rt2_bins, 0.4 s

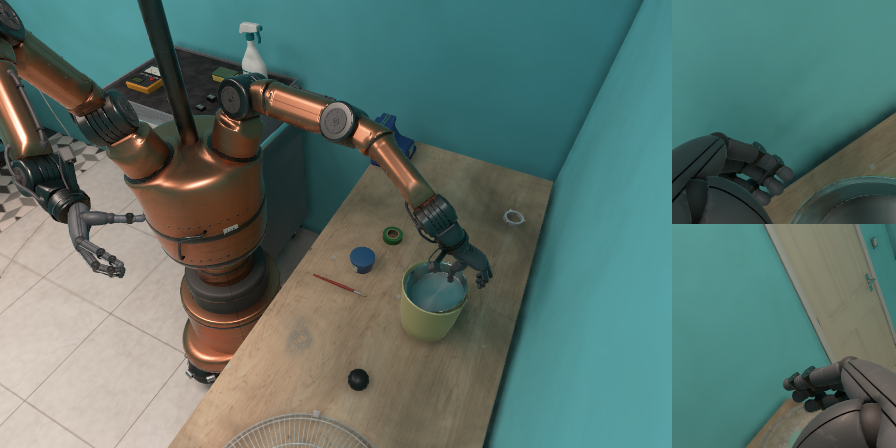R 542 -102 492, 35 90 -24, 92 -38 -7, 81, tips 13 -10 103, 18 89 104, 3 90 105, -11 90 102. L 623 552 205, -2 -1 -100, -47 -88 2, 52, tips 13 -6 105, 17 -72 106, 3 -70 105, -10 -70 102. Camera 1104 76 1054, -65 21 -73, 31 95 0

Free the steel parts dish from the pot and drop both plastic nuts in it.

0 128 128 128 128 128 128 0 128 128 128 128 128 128 128 128 128 128 128 128 130 131 120 127 129 125 130 128 123 128 128 132 128 128 132 128 128 132 128
